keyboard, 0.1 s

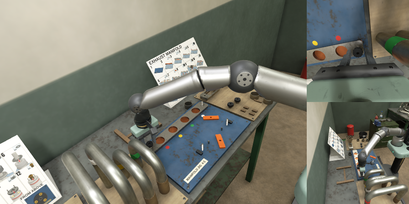R -123 629 564, 0 100 0, -81 0 -59, 42. Base. Camera 675, -10 58 81, 99 16 0

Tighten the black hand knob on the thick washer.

> q11 x1
